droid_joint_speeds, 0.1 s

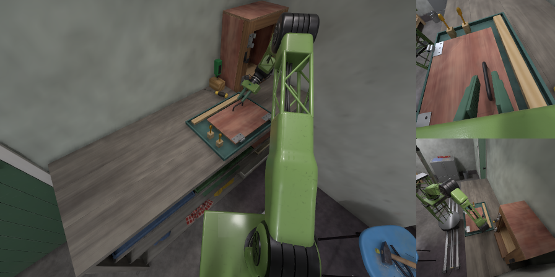R joints 5 60 78 31 85 26, 888 46 96, -53 57 -63, 73 68 0, 25. Torso joints 730. Base. Camera 15 199 785, 62 4 -78, 6 -100 0

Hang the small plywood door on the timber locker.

[-0.04, -0.01, 0.16, 0.03, -0.13, -0.05, 0.76, 0.000, 0.000, 0.000, 0.00]
